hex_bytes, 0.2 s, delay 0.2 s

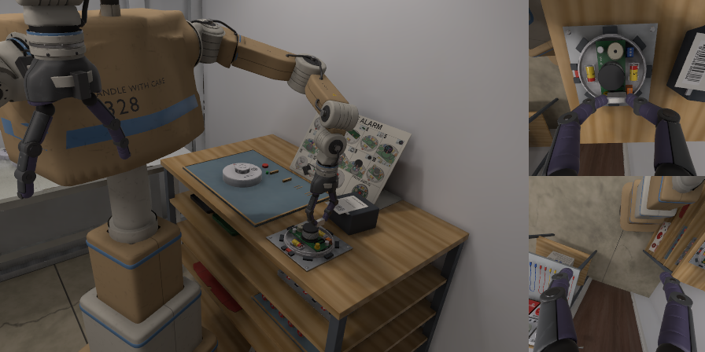R -241 244 489, 0 100 0, 55 0 83, 126, tips 0 -74 146, 0 74 147. L 186 609 951, 0 100 0, 79 0 61, 24, tips 0 20 145, 0 -20 146. Base. Camera 707, 2 45 89, 100 -5 0

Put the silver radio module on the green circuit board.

8048077FE8008008000008008008008008008007FD7FC8D97F57F17F8ED1800800800800800800800800800
